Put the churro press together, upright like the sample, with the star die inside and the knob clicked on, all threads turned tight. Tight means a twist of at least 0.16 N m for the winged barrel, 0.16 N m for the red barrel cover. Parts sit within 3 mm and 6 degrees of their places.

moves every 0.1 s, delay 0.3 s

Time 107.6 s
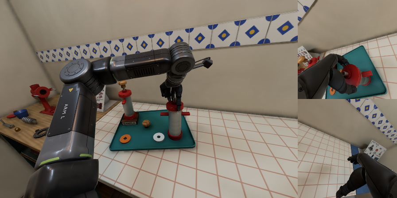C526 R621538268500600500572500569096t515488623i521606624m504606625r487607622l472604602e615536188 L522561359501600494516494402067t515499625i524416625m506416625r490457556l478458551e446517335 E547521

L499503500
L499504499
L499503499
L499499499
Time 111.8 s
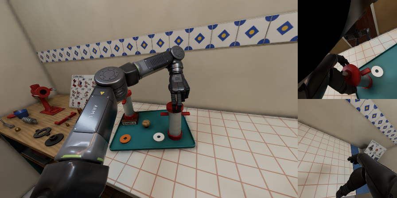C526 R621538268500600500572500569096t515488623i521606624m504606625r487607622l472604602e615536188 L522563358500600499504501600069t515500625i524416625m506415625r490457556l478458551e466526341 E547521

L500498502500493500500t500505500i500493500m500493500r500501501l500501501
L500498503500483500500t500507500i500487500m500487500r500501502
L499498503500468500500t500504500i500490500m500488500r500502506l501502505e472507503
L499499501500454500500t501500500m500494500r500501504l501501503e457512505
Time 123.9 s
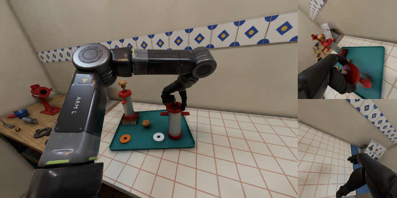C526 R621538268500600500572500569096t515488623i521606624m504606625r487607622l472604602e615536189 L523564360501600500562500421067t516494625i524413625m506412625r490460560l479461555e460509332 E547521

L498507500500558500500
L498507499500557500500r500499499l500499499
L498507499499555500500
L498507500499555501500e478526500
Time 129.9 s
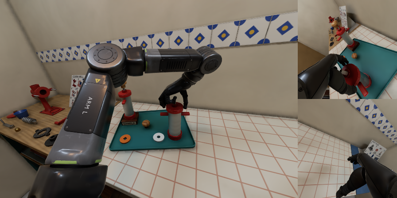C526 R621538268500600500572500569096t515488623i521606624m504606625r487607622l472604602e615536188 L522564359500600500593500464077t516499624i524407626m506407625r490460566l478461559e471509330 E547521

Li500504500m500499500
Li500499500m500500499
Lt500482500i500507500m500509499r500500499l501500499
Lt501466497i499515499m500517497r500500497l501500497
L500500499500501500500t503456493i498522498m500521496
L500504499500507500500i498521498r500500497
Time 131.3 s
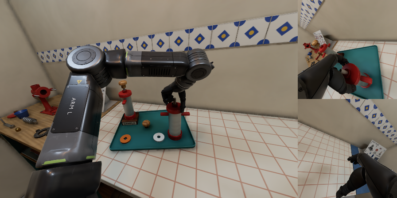C526 R621538268500600500572500569096t515488623i521606624m504606625r487607622l472604602e615536189 L523564359501600501554500416068t515495625i524413625m506412625r490460559l479460554e458509332 E547521

L498507497499558500500e454541505
L497507497500556501500r499499499l500499499e462535501
L497507497500555501500e471531500
L497507498499554501500e481524500
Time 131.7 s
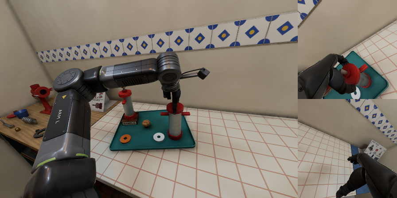C526 R621538268500600500572500569096t515488623i521606624m504606625r487607622l472604602e615536188 L523564359501600500466500406068t514495625i524413625m506412625r490459557l479459551e437523337 E547521

L497507498499553500500e490518501
L497507499499552500500e503516506
L496507499499552501500e512513509
L496507499499553501500e522507511
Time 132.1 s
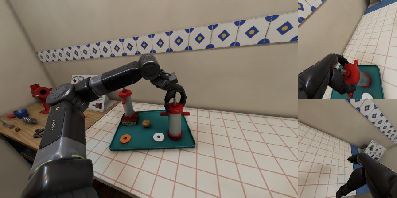C526 R621538268500600500572500569096t515488623i521606624m504606625r487607622l472604602e615536188 L523564358500600501410500457068t514495625i524413625m506412625r490458556l478458551e426535337 E547521

L497507499499556501500e532501512
L497507500500557501500e540498512
L497507500500558502500t505457492r500499500e548497511
L497507500500558502500e553494508
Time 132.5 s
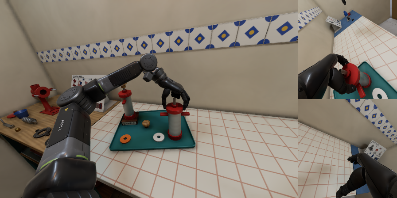C526 R621538268500600500572500569096t515488623i521606624m504606625r487607622l472604602e615536188 L522565358501600500404501530068t514495625i524413625m506412625r490458556l478458551e430539340 E547521

L497507501500558502500e555492504
L497507501500543502500
L498507500499522502500
hold
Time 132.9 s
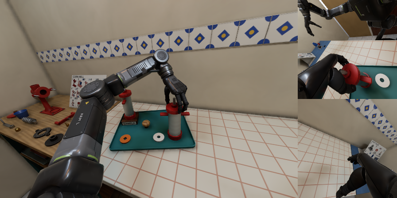C526 R621538268500600500572500569096t515488623i521606624m504606625r487607622l472604602e615536188 L522565358501600500456500590068t514495625i524413625m506412625r490457556l478458551e448536344 E547521

L496506501500501501500
hold
hold
L498503500t504465495i499519498m500518497
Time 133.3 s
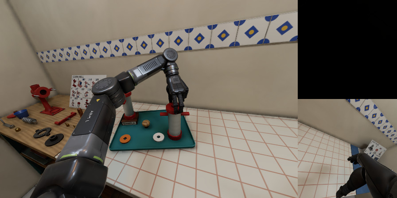C526 R621538268500600500572500569096t515488623i521606624m504606625r487607622l472604602e615536188 L522565358501600500483501599068t515496625i524413625m506413625r490457556l478458551e459535344 E547521

L498500500t501486500i499507500m500507500
Lt500501500i500499500m500499500
L497500500t500501500
Lt500501500i500498500m500498500
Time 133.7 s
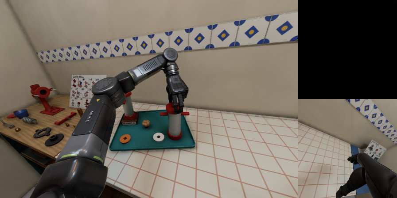C526 R621538268500600500572500569096t515488623i521606624m504606625r487607622l472604602e615536188 L522564358500600500483500599068t515496625i524413625m506413625r490457556l478458551e459535344 E547521

L498500500501499500500t500501500i500498500m500498500
L500499500500493500500t500504500i500495500m500495500r500500501l500500501
L501498500500483500500t500507500i500492500m501491500r500502503l500501503
L500498500500468500500t500505500m501492500r500503504l501503504
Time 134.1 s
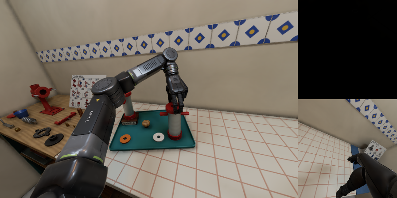C526 R621538268500600500572500569096t515488623i521606624m504606625r487607622l472604602e615536188 L521564358500600500483500599073t515499624i524411625m506410625r490457556l478458551e459535344 E547521

L499499500501455500500m500496500r500503504l500501504e458501497
L499499499500448500500r500501506l500501502
L499498499500446499500m500501500l500500502
L499499499500446499500e455505489
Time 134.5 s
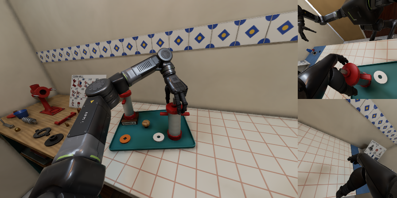C526 R621538268500600500572500569096t515488623i521606624m504606625r487607622l472604602e615536188 L521564359499600500452500588088t515505624i524403625m507401625r490459560l478460554e453536344 E547521

L500499499500446499500r500500502l501500502
L501499498500447499500
L501498498501448499500r500500501l500500502
L500498498501449499500l500500502e489493493
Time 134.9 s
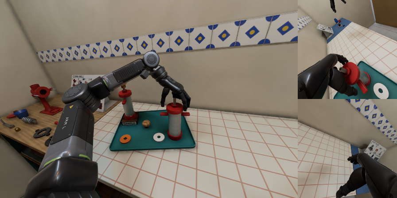C526 R621538268500600500572500569096t515488623i521606624m504606625r487607622l472604602e615536188 L521565359499600500405499531088t515505624i524402625m506402625r490460565l478461556e434537341 E547521

L500499498500449500500
L500499498500449500500
L500499499500448500500e518476499
L501498499500447500500
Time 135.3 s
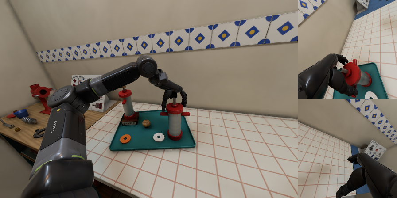C526 R621538268500600500572500569096t515488623i521606624m504606625r487607622l472604602e615536188 L522565359500600500409500458088t515505624i524402625m507402625r490460566l478461559e425537337 E547521

L500498499500446500500
L500499499500446501500e543468499
L500499499500446501500
L500499499500446501500
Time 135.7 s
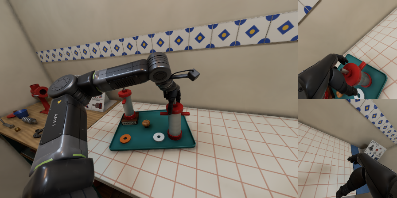C526 R621538268500600500572500569096t515488623i521606624m504606625r487607622l472604602e615536188 L522564359501600499461500408088t515505624i524402625m507402625r490460566l478461559e431528336 E547521

L499500499500446501500e550482495
L500500499500446501500e549482491
L500499498500447501500e546484489
L499498498500464501500
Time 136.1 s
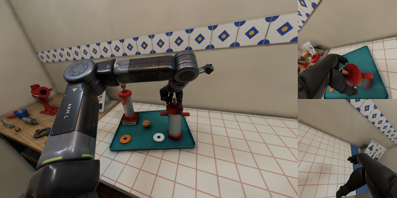C526 R621539268500600500572500569096t515488623i521606624m504606625r487607622l472604602e615536188 L522565359501600500536500407088t515505624i524402625m507402625r490460566l478461559e449517336 E547521

L499498498500484500500
hold
hold
hold
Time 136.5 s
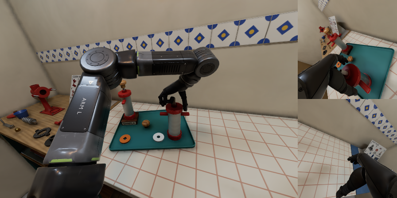C526 R621538268500600500572500569096t515488623i521606624m504606625r487607622l472604602e615536188 L521564359500600501583500444088t515505624i524402625m507402625r490460566l478461559e465511333 E547521

Lt500496500i500504500m500505500
Lt500495500i500505500
Lt500495500i500505500m500505500
Lt500495500i500505500m500505500
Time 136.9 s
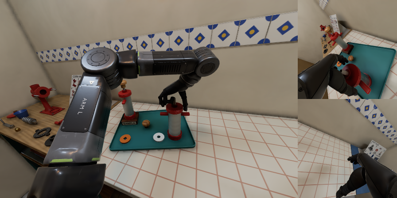C526 R621538268500600500572500569096t515488623i521606624m504606625r487607622l472604602e615536188 L522564359500600500584500445087t515505624i524402625m507402625r490460566l478461559e465511333 E547521

Lt500495500i500505500m500505500
Lt500501500i500505500m500505500
Lt500501500i500505500m500505500
Li500499500m500505500
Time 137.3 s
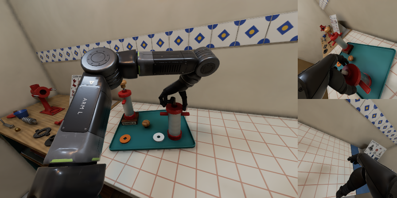C526 R621538268500600500572500569096t515488623i521606624m504606625r487607622l472604602e615536188 L522564359500600500583500445075t515499624i524409625m507409625r490460566l478461559e465511333 E547521

Lt500495500i500501500m500501500
Lt501477500i499509500m500508499r500499498l501500499
Lt502462496i499518499m499516497r500500497l501500497
Lt503456493i499521498m499521496
L499501500500502500500i498522498r500500497
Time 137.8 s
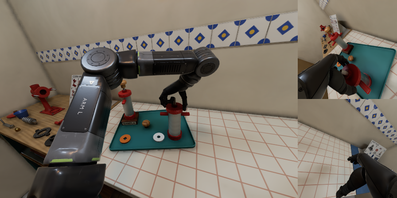C526 R621538268500600500572500569096t515488623i521606624m504606625r487607622l472604602e615536188 L522564359500600500583500445073t515500624i524412625m506413625r490460566l478461559e465511333 E547521

L499505500500508500500t503457492i498524497m500522495r500500497l501500498
L499507500500519500500l501499498
L499507501499534500500r500500497l500499498e476503503
L499507501499545501500e465506504
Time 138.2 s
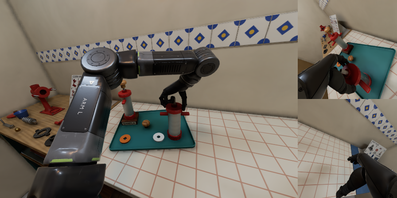C526 R621538268500600500572500569096t515488623i521606624m504606625r487607622l472604602e615536188 L522564359500600500583500444068t515496625i524413625m506413625r490460563l479461556e465511333 E547521

L500507501499550501500t503456492m500521496r500499497l500500498e459511505
L500507500499551500500
L500507499500551500500i498522498r500499498l500499498e455531510
L500507499500551500500
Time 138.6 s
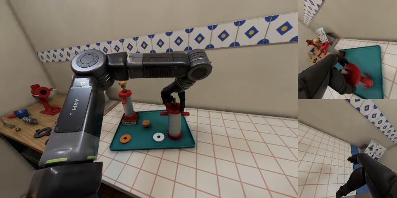C526 R621538268500600500572500569096t515488623i521606624m504606625r487607622l472604602e615536189 L522565360500600500552500415067t515496624i524414625m506414625r490460560l479460554e456512334 E547521

L500507499500551501500
L500507499499551501500r500499499l500499499
L500507498499551500500
L500508499500546500500e477523499
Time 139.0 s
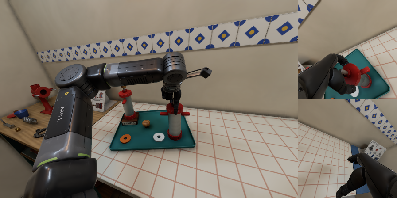C526 R621538268500600500572500569096t515488623i521606624m504606625r487607622l472604602e615536189 L523565359501600500493500400067t514496624i524414625m506414625r490459557l479459552e439522337 E547521

L499511499500534500500r499499499
L500514499500526500500
L500514499499529501500
L499514499499535501500
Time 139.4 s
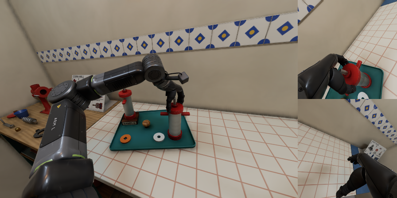C526 R621538268500600500572500569096t515488623i521606624m504606625r487607622l472604602e616536188 L523565359500600500424500434067t514496624i523414625m506414625r490458556l478458551e427533337 E547521

L499514499499537501500
L499513499499538501500
L499513499499538502500e513502506
L499514499499538502500e517501507
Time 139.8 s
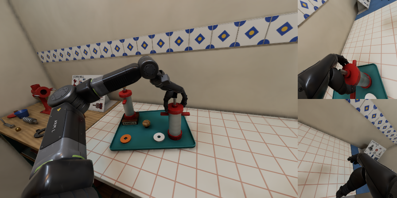C526 R621538268500600500572500569096t515488623i521606624m504606625r487607622l472604602e616536189 L523565359501600501404501471067t513496624i523414625m505414625r490458556l478458551e426537338 E547521

L499513499499538501500e522499508
L499513498499539501500
L498513499500539502500
L498513500500535502500
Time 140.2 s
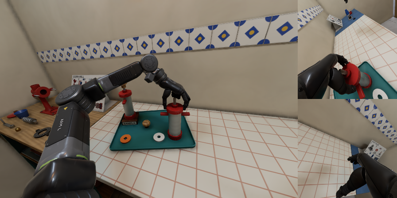C526 R621538268500600500572500569096t515488623i521606624m504606625r487607622l472604602e616536189 L523565359501600501403501523067t515496624i523414625m505414625r490458556l478458551e431538340 E547521

L498513501499526501500
L498513502499518501500
L498513502500515502500
L498513501500514502500
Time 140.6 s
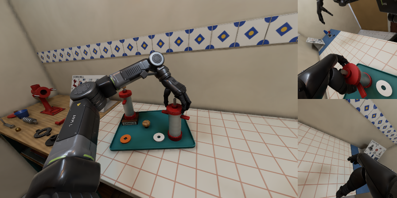C526 R621539268500600500572500569096t515488623i521606624m504606625r487607622l472604602e615536189 L523566358501600500427500568067t516496624i523414625m505414625r490458556l478458551e442537344 E547521

L499500501500497500500
hold
hold
hold
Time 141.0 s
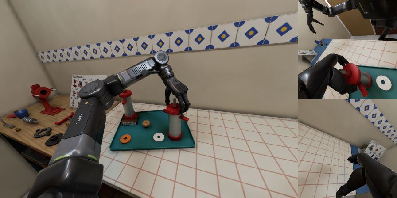C526 R621539268500600500572500569096t515488623i521606624m504606625r487607622l472604602e615536189 L523566358501600500444501583067t518496625i523413625m505415624r490458556l478458551e448537345 E547521

Lt503456492r500499500
L500499499
hold
L499499499
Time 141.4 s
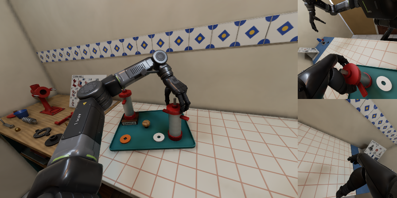C526 R621538268500600500572500569096t515488623i521606624m504606625r487607622l472604602e615536188 L523565358501600500438501578067t516496625i524413625m506414625r490458556l478458551e446537344 E547521

hold
Lt503464495i499519498m500517497
Lt501486500i499507500m500507499
Lt500501500i500499500m500499500
Lt500501500i500499500m500499500
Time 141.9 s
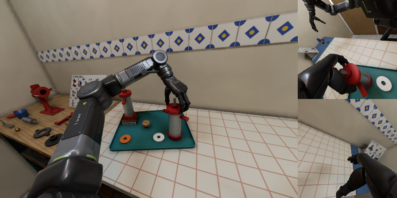C526 R621538268500600500572500569096t515488623i521606624m504606625r487607622l472604602e615536188 L523565358501600500438501579069t516497625i524413625m506414625r490457556l478458551e446537343 E547521

Lt500501500i500498500m500498500
Lt500501500i500498500m500498500
Lt500504500i500495500m500495500r500501501l500500501
Lt499507500i500491500m500490500r500502503l501502503
Lt499505500i500493500m501492500r500501503l501503504
Lr500502506l500501503
L500498499r500500504l500501502
L500492499t500499500r500500503l500500502
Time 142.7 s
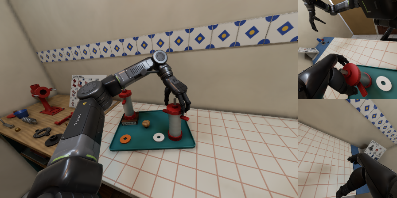C526 R621538268500600500572500569096t515488623i521606624m504606625r487607622l472604602e615536188 L523565358501600500438501579085t516504624i524404625m506404625r490458558l478459553e446537343 E547521

L499485499r500500502
L499479499r500500502l501500502
L499477499r500500502
L499480499r500500502l500500502
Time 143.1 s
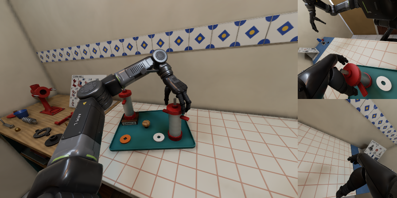C526 R621538268500600500572500569096t515488623i521606624m504606625r487607622l472604602e615536188 L523563358501600500438501579087t515505624i524402625m506402625r490459563l478460556e446536343 E547521

L499486498l500500502
L500492499
hold
hold
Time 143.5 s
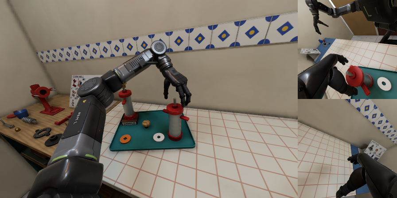C526 R621538268500600500572500569096t515488623i521606624m504606625r487607622l472604602e615536188 L522555358501600500438501579087t515504624i524402625m506402625r490459565l478461558e448534343 E547521

hold
L495493496499493500500t500495500i500505500m500505500
L488488494499487500500t500489500i500511500m500511500
L476492489500483500500t500491500i500508500m500508500e463501493
L466503484500482501500t500490500i500505500m500505500
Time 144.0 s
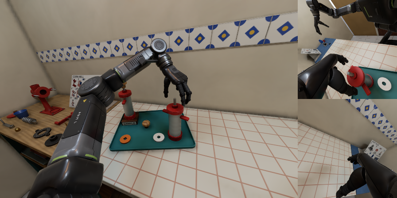C526 R621538268500600500572500569096t515488623i521606624m504606625r487607622l472604602e615536188 L523554358501600500438501579087t515504624i524402625m506402625r490459566l478461559e449533343 E547521

L459513480500481500500t500499500
L457519481500481500500t500496500i500502500m500503500
L457524487500481500500t500482499i499510500m500510499r500500498l501500499
L458527494500481500500t499499500i500502500m500502500r500501501l501500500
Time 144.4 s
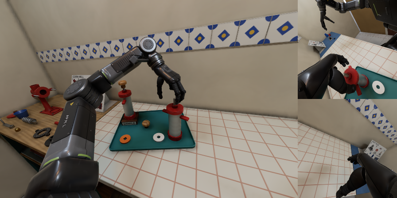C526 R621538268500600500572500569096t515488623i521606624m504606625r487607622l472604602e615536188 L514552354501600499422501563067t515494625i524411625m506411625r490459566l478461559e434534340 E547521

L464529507500481500500
L470530521499481500500m500497501
L479529533499480501500i500499500
L487527541500480501500
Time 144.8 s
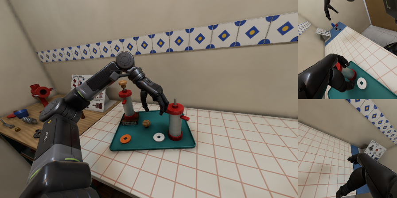C526 R621538268500600500572500569096t515488623i521606624m504606625r487607622l472604602e615536188 L496562349501600500408501540049t515482624i523418626m506418625r490459565l479461559e413548333 E547521

L492526544501480500500
L495526542501481500500
L496526535501481500500
L497526528501481500500
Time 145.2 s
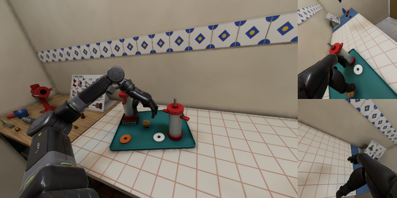C526 R621538268500600500572500569096t515488623i521606624m504606625r487607622l472604602e616536188 L487573359501600499401501516061t514491625i524415625m506415626r490460566l479461559e405556327 E547521

L498520517501482500500
L499514508501482500500
L501507501501482500500
L501503499500483500500
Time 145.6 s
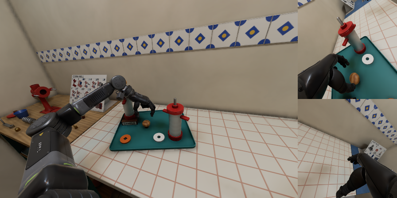C526 R621538268500600500572500569096t515488623i521606624m504606625r487607622l472604602e616536188 L485586377501600500401501485061t514491625i523415625m506415626r490460566l479461559e405557327 E547521

L500501499500488500500
L500500499500493500500
hold
hold
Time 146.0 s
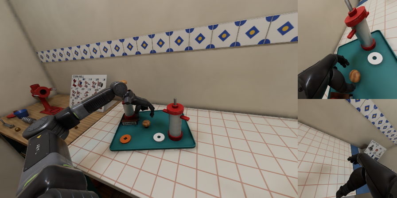C526 R621538268500600500572500569096t515488623i521606624m504606625r487607622l472604602e616536188 L485591379501600500408500460061t514491625i523415625m506415626r490460566l479461559e402559325 E547521

hold
hold
hold
L500498498
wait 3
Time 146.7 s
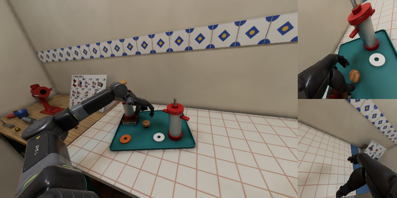C526 R621538268500600500572500569096t515488623i521606624m504606625r487607622l472604602e616536188 L485591379501600500411500454061t514491625i523415625m506415626r490460566l479461559e402559324 E547521

L500505499501500501500
L501512498
L501518498
L500518498
L499516499
L500511499
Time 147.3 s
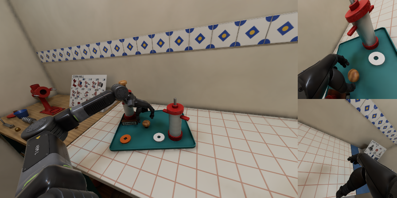C526 R621538268500600500572500569096t515488623i521606624m504606625r487607622l472604602e616536188 L485595379500600500411500454061t514491625i523415625m506415626r490460566l479461559e402559324 E547521

L500506499e500503499
Le500503499
hold
hold
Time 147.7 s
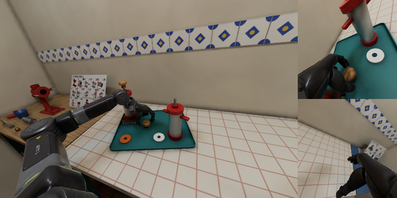C526 R621538268500600500572500569096t515488623i521606624m504606625r487607622l472604602e616536188 L485601379500600500411500455061t514491625i523415625m506415626r490460566l479461559e401560323 E547521

L500498498
Lt501495500i500505500m500505500
hold
Lm500505500
Lt500496500i500505500m500505500
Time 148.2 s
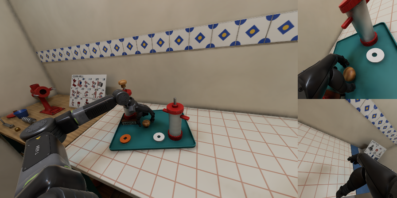C526 R621538268500600500572500569096t515488623i521606624m504606625r487607622l472604602e615536188 L485601379500600500411500454061t514491625i523415625m506415626r490460566l479461559e401560323 E547521

Lt500496500i500505500m500506500
Li500505500m500506500
Lt500496500i500505500m500506500
Lt500500499i500505500m500501500
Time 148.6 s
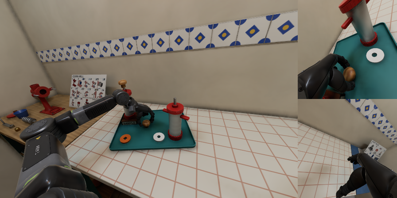C526 R621538268500600500572500569096t515488623i521606624m504606625r487607622l472604602e615536188 L485601379500600500411500454051t515486625i523420625m506421626r490460566l479461559e401560323 E547521

Li500505500
Lt500493499i500502499m500504498r500499499
Lt501485498i500504499m500507498r500500497l500500498
Lt501480497i499506498m500509497
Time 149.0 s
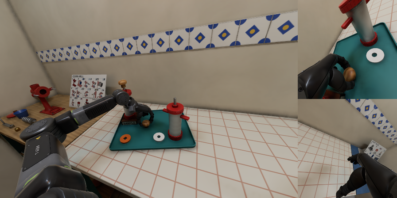C526 R621538268500600500572500569096t515488623i521606624m504606625r487607622l472604602e615536188 L485601379500600500411500454044t515485624i524426626m506426626r490460566l479461559e401560323 E547521

L500493499i499508499r500500497l501500497
L500483499m500510497r500500497
L502471497i499509499r500500497l501500498
L506459495r500500497l500500498
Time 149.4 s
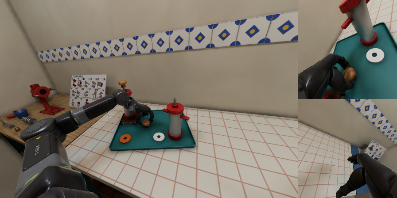C526 R621538268500600500572500569096t515488623i521606624m504606625r487607622l472604602e615536188 L485601379500600500411500454041t515482624i524426625m506427625r490460564l479461557e401560323 E547521

L512453492
L518451489i499508498m499509498r500500497l500500498
L523451486
L527452483r500499498l500499498e521478515
